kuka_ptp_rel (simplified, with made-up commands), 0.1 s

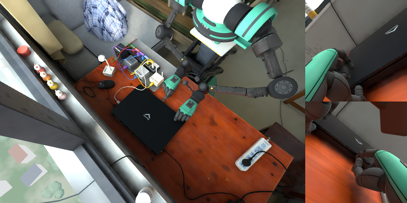R joints 38 13 -73 104 -29 -76 71, 476 92 -5, 46 5 -89, 88 12 46, 0, tips 32 78 95, 28 109 121, 5 40 64, -10 38 59, -22 37 55. L joints 68 67 -94 121 -15 -63 103, 538 248 19, 51 8 -86, -85 -13 -51, 23, tips 17 -20 106, 16 -73 108, 6 -44 74, -10 -40 66, -22 -39 60. Torso joints 208. Base. Camera 805 384 878, -24 -33 -91, -77 64 -3

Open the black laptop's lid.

R: PTP_REL {A1 -0.08, A2 0.12, A3 -0.03, A4 -0.05, A5 -0.09, A6 0.15, A7 0.13}
L: PTP_REL {A1 0.06, A2 0.10, A3 0.07, A4 0.16, A5 0.14, A6 -0.03, A7 -0.13}
L: GRIP(22.1)
